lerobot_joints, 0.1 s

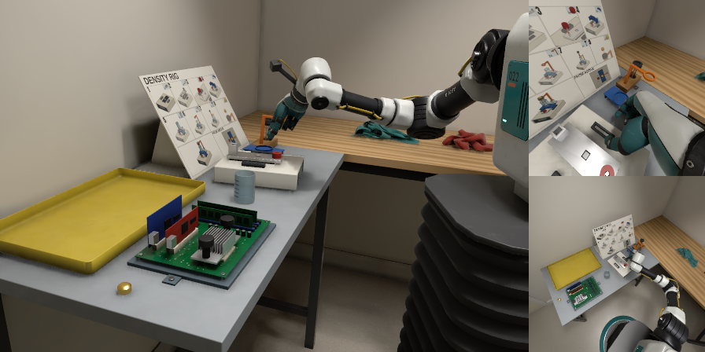R joints 9 59 112 25 -88 108, 483 -523 111, 43 13 -89, 12 -99 -8, 25, tips 15 19 125, 15 75 125, 6 43 74, -10 40 66, -21 39 60. Torso joints 274. Base. Camera 426 657 396, 6 -94 -33, -100 -7 4
{"j1.pos": 8.7, "j2.pos": 58.9, "j3.pos": 111.8, "j4.pos": 24.5, "j5.pos": -87.8, "j6.pos": 107.8, "grip.pos": 26, "thumb_x.pos": 15.4, "thumb_y.pos": 18.8, "thumb_z.pos": 124.7, "index_x.pos": 14.9, "index_y.pos": 74.6, "index_z.pos": 125.2, "middle_x.pos": 6.1, "middle_y.pos": 43.4, "middle_z.pos": 73.7, "ring_x.pos": -9.7, "ring_y.pos": 40.2, "ring_z.pos": 66.0, "little_x.pos": -21.4, "little_y.pos": 39.2, "little_z.pos": 59.7, "t1.pos": 274.2, "forward.pos": 0.0, "left.pos": 0.0, "turn_left.pos": 0.0}

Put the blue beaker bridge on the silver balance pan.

{"j1.pos": 5.9, "j2.pos": 66.5, "j3.pos": 114.4, "j4.pos": 29.7, "j5.pos": -85.5, "j6.pos": 113.8, "grip.pos": 26, "thumb_x.pos": 15.3, "thumb_y.pos": 19.0, "thumb_z.pos": 124.7, "index_x.pos": 15.0, "index_y.pos": 74.7, "index_z.pos": 125.1, "middle_x.pos": 5.8, "middle_y.pos": 43.5, "middle_z.pos": 73.5, "ring_x.pos": -9.9, "ring_y.pos": 40.3, "ring_z.pos": 65.4, "little_x.pos": -20.9, "little_y.pos": 39.2, "little_z.pos": 59.1, "t1.pos": 251.2, "forward.pos": 0.0, "left.pos": -0.1, "turn_left.pos": 0.0}
